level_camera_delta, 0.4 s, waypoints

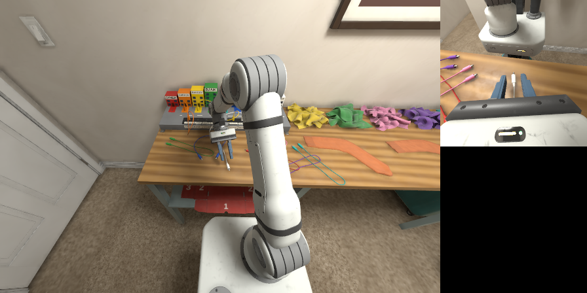R 30 529 390, 19 61 -77, -97 1 -23, 31. Base. Camera 578, 0 76 65, 100 0 0

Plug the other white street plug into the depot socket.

R506534486500500500500 B500500500
